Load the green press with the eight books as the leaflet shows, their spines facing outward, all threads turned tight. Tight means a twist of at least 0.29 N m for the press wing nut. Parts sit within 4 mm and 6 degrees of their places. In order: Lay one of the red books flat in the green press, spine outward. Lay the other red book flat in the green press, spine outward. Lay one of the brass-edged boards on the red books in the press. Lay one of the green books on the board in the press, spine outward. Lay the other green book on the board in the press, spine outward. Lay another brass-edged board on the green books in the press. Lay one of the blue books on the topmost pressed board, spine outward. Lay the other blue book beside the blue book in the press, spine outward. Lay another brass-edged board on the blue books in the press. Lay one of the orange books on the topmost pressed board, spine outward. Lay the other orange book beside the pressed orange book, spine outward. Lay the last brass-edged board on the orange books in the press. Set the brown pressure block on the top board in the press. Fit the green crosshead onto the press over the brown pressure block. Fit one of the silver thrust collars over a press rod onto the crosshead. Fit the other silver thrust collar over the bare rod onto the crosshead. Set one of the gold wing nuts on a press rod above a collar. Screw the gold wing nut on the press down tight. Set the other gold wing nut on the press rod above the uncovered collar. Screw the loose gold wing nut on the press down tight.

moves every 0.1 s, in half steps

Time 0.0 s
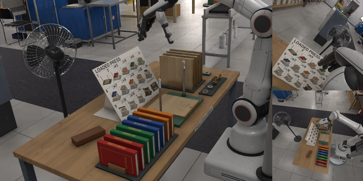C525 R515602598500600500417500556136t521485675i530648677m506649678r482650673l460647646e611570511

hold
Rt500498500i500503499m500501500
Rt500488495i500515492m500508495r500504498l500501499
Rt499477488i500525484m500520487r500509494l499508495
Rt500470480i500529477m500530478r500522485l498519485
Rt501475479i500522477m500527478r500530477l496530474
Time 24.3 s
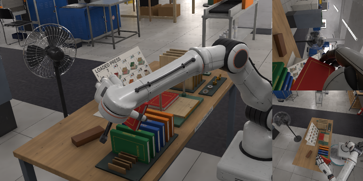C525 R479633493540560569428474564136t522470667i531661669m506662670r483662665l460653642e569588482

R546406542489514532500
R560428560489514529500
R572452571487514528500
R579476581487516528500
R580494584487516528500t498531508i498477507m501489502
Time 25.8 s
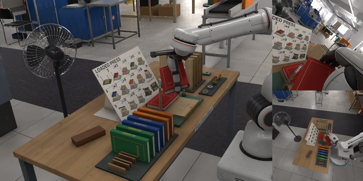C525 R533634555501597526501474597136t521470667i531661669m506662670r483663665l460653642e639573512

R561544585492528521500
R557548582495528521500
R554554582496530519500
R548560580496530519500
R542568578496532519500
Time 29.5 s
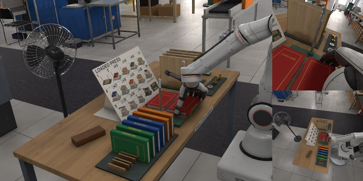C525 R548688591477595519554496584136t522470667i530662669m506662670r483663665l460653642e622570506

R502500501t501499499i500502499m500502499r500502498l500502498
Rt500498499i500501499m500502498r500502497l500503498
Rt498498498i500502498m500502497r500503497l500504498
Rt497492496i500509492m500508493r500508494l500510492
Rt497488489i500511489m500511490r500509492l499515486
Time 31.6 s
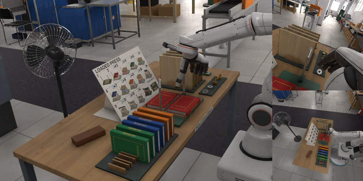C525 R553653602485595527559487580136t521474669i530644678m506644677r482645673l460643648e631571500

R508408556509502482500t500510506i500491501m500488500r500488500
R507412565510500480500t500511506i500490500m500487500r500489500l501493503
R505422571511498478500t500512504i500488500m500487500r500488500l501490504
R499432582513496475500t500512503i500488500m500487501r500488500
R497446592513496475500t500509501i500488500m500488500r500488500l500494503
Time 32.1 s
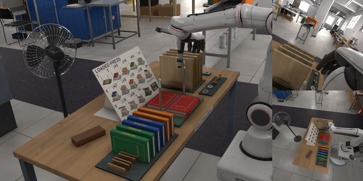C525 R555631622503594534553469579112t521492677i530626678m506624678r483625673l461630654e621570506

R494466600510498483500t500510500i500488500m500488500r500488500l500491502
R494482605507498490500t500511500i500488500m500488500r500488500l500487501
R495502608t500512500i500488500m500488500r500488500l500490500
R495518608504500498500t500512500i500488500m500488500r500488500l500495498
R498538600t500512500i500488500m500488500r500488500l500494499
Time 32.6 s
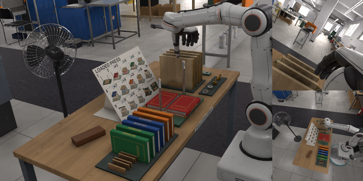C525 R553631650510593536550464579075t521509677i530607678m506604678r483606673l461616655e606571520

R501550586t500512500i500488500m500488500r500488500l500489500
R504554555t500512500i500488500m500488500r500488500l500488500
R503550527t500512500i500490500m500495500r500495500l500488500
R502530507t500512500i500495500m500496500r500495500l500488500
R502512501t500513500i500497500l500495500
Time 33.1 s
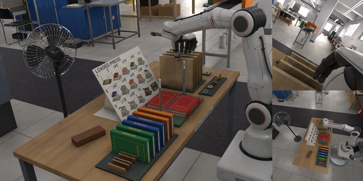C525 R554642661510592537550463578043t521528677i530592678m506592678r483593673l461597655e599573530

R501500498t500513500l500496500
Rt500512500l500498500
Rt500508498i500495499m500497499
Rt500502500i499500500m499500500
Rt500504499i500498499m500499499
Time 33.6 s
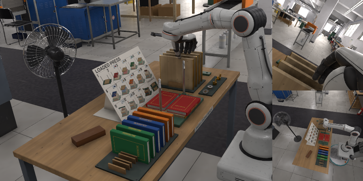C525 R554642661510592538550463578027t522541676i530589678m505590677r483592673l461594655e599573530

Rt501514497i500494498m500497499
Rt500499500i500501500m500501500
Rt500505499i500498500m500499500
Rt499493502i500505501m500503501
Ri500503501
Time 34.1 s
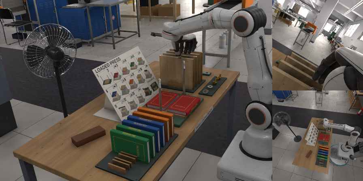C525 R554642661510592538550463578020t522547675i530587677m506589677r483592673l461594655e599573530

R503508500
R503524500
R503538500
R503542500
R503532500
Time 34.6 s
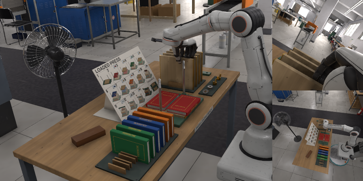C525 R554651661510592538550463578027t521543676i530590678m506591678r483592673l461594655e598574531

R503514500
hold
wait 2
Rt500504500i500494500m500495500r500495500l500495500
hold
Rt500504500i500494500m500495500r500495500l500495500
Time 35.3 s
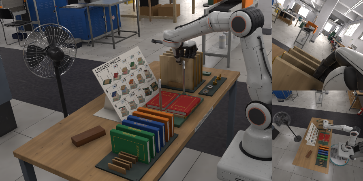C525 R554652661510592538550463578020t521545676i530586678m506587678r483588673l461590655e598574531

Rt500504500i500494500m500495500r500495500l500495500
Ri500494500m500495500r500495500l500495500
Rt500504500i500494499m500495500r500495500l500495500
Rt500499500i500499499m500495500r500495500l500495500
Rm500495500r500495500l500499500
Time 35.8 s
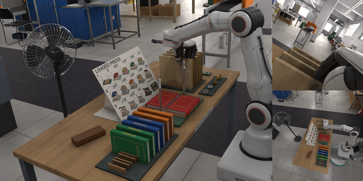C525 R554651661510592538550463578011t521548677i530580678m506580678r483581673l460584655e598574531

Rm500495500r500494500
Rt501509498i500496499m500499499r500499499l501499500
Rt502525492i499489496m500496497r500497498
Rt504538485i499482493m501493495r500495498l500498499
Rt504539484i499481492m501490495r501495498l500497499
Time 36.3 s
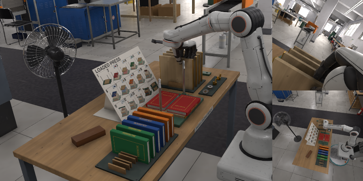C525 R554652661510592537549463579007t522550676i530579677m506578678r482579673l461583655e598574531

R501498498i499480492r501494498
Rr501494497
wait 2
R502486501495502504500
R505474504486502509500
R508460506479502515500
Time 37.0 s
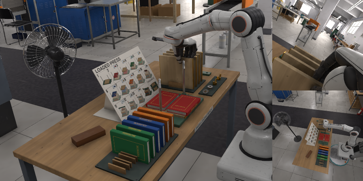C525 R554650661507595532551469581006t522550676i530578677m506578677r482578673l461582655e599574531

R506450505474500518500
R505446504474500518500
R505446504477500518500
R509436504483498517500m500492496r501497499l500499500
R516420505487494518500
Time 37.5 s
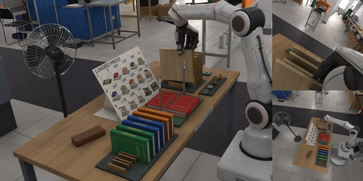C525 R555637662491599510553496585006t522550676i530578677m506577677r483576671l461580655e601574535

R525406503485492521500
R530398500482490524500
R529396494481488526500
R526400485480488527500
R526404472478488526500
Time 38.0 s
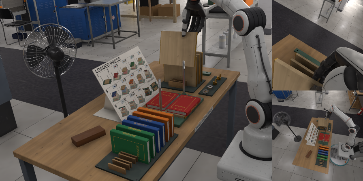C525 R560611660470595491542522588005t522550676i530578677m505577676r483576672l461579655e604576541

R525412459477490525500
R523430442474490525500
R520452425472490524500
R514482411472494524500
R507510403472496521500
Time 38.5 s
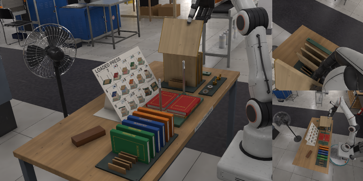C525 R564595643451582469527548583005t522550676i530578677m505576676r483576671l461579655e609576543

R500536406471496519500
R496554415471498516500
R490570423470502513500m501494498r500499500l500499500
R481578431473502513500
R479586445474504511500
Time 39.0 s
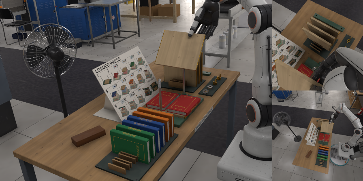C525 R561609619440563451518571569005t522550676i530578677m506577677r483576672l461579655e613571526

R480594456474504511500
R482602467474506511500
R487606478477508511500
R494608488478508509500
R499608492481508509500
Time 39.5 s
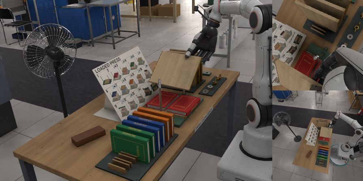C525 R556635611431545443512585551006t522550676i530578677m506577677r483576672l461578655e614571525

R499604494488506506500
R499596494493504502500
R500576497
R501556496
R502528497
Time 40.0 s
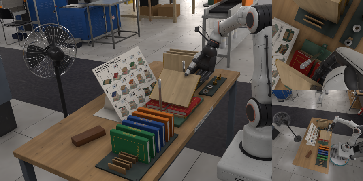C525 R555658611429539442511589545006t522550676i530578677m506577677r483576672l461578655e613572532

hold
R501498498t503538483i498480491
hold
hold
hold
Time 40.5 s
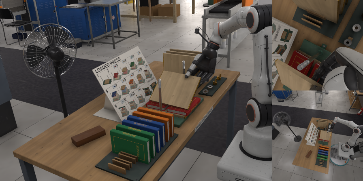C525 R555659610429540442512588546006t522550676i530578677m506577677r483576672l461578655e613572531

R500510503493500502500
R501524508486502502500
R504534515490502500500
R507536518498500499500
R509538514505500496500
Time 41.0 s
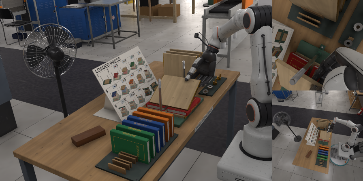C525 R556666613429537440513590541005t522551676i530579677m506577677r483576672l461578655e612574539

R510542513509502494500
R509544512513502492500
R507544510513502492500t502535485i498476490
R505540506512502494500t501533486i498474489m500491496
R505536504512500494500
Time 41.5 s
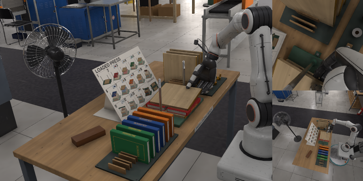C525 R558678617431546444518586548005t524555675i531583679m506579678r483577672l461578655e612575541

R502532501512500494500i497471487m500490495r500497499l500499500
R502526501509502494500
R503514500508504493500t498530487i497472488l501498499
R501504498
R501502498506502495500t498530487i499470487l502497499
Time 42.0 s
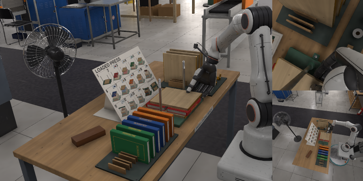C525 R559684617432550446520583552005t525555674i530585680m505579679r483577673l461579655e611575541

hold
Rt497522491i498477491m501492496l502499500
R498498499506500495500t498508498i498492498m500497499r500499500l499500500
R496496495509500494500t499500500i499500500m500501500r500501500l499501500
R496494492512500494500t499499500i499501500m500502500r500502500l499501500
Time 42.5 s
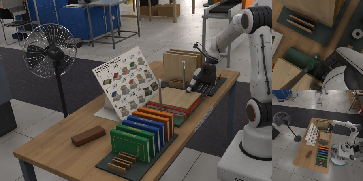C525 R559684617433551447520582553008t526554674i531587680m505580679r482577673l461580655e611575540

R496494492513502492500t499498500i499501499m500502499r500502500l500502500
R496494492513502492500t499498500i499500499m500502500r500503500l500502500
R494494491512500491500t498494500i499503498m500506499r500507500l500503500
R496494492510500493500t496488501i499504498m500512499r500511500l500510500
R500496497506500495500t496486502i500503498m501509499r500511500l500510499
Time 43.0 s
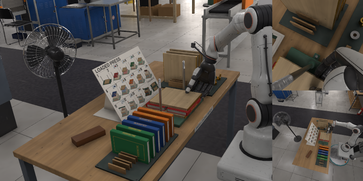C525 R558683616436561453526575561022t524547675i529593679m505588678r482585673l460586655e611572532

R509496512t497493501i500500498m501504500l501511499
R517498525t499500501i500498499l500505500
R514496525495496496500i500497499m500499500l500502500
R507492518490490493500i500498500
R500488513484484488500i500499501l500499500
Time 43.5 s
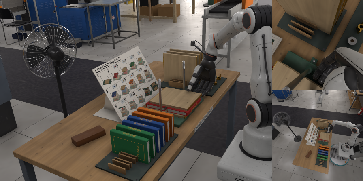C525 R560682620440562449526575561029t522541677i530592677m506592678r482592673l461595655e611574537

R496486512481480486500
R493486510478478486500
R492488507478478486500
R493492502483482490500
R489494494488488493500
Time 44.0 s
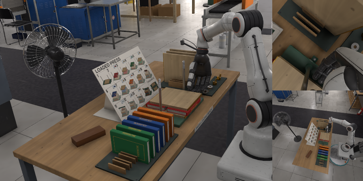C525 R560679622458558430527582551028t522542677i530592678m506591678r482592673l461595655e605581552

R486496485494494498500
R484498481
R484498478500498500500
R483498480
R488498486
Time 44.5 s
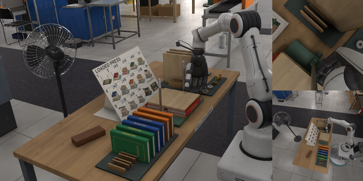C525 R556678617462556427527583550028t522542677i530592678m506592678r482592673l461595655e604580551

Ri500499500
hold
hold
R500498493i501499500
R500498490
hold
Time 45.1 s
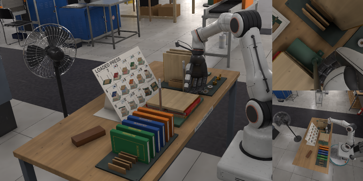C525 R555678616461556427526583550028t522542677i530591678m506591678r482592673l461595655e604580550

R501498496
hold
Ri499499499
R503496500t500497500i499502499m500503500r500503500l500503500
R512482504t500491500i499508499m500508500r500508500l500509500
R522464504t500486500i500515500m500514500r500513500l500514500
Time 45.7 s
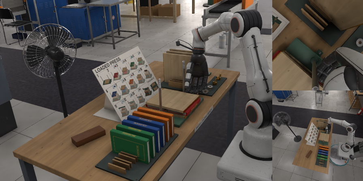C525 R557676616461556427526583550039t521536677i529597677m506597678r482598673l461601655e604580550

R520444487504496498500t500483500i500517500m500516500r500514500l500516500
R511432466508490496500t500483500i500517500m500517500r500516500l501513500
R501426441514480491500t500482500i500516500m500517500r500517500l500517500
R494426424518474486500t500482500i500517500m500517500r500519500l500513500
R487426413519472484500t500482500i500517500m500517500r500519500l500513498
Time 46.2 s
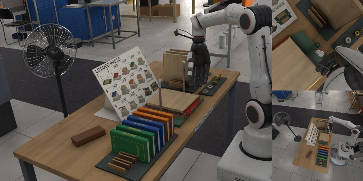C525 R559660606474566429525575561089t521511677i530622678m506622678r482622673l461625655e607573533

R485428412519472484500t500483500i500517500m500517500r500518500l500512496
R481430411519472484500t500484500i500517500m500518500r500515499l500514494
R477434413519472484500t500483498i500510501m500518500r500514499l499516492
R470438413518472486500t500483494i500516495m500517496r500517496l499516491
R463440413516472485500t500483492i500516492m500517493r500516494l500512493
